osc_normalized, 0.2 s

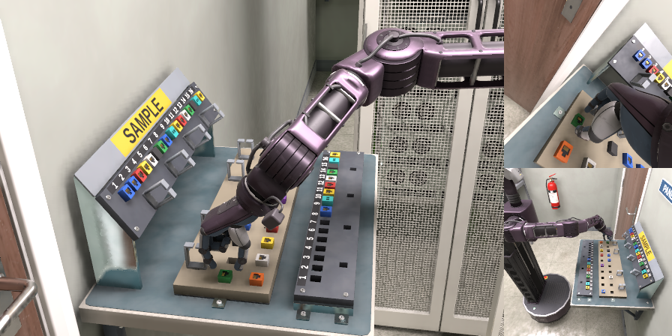R 605 111 51, 0 0 -100, 100 3 0, 16, tips 12 19 104, 13 59 106, 6 37 62, -8 34 55, -18 33 50. Base. Camera 380 789 597, 22 -85 -47, -97 -23 -5

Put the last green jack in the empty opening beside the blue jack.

[0.002, 0.003, -0.022, 0.000, 0.000, 0.000, 0.60, 0.000, 0.000, 0.000, 0.000, 0.000, 0.000, 0.000, 0.000, 0.000, 0.000, 0.000, 0.000, 0.000, 0.000, 0.000, 0.000, 0.000, 0.000]
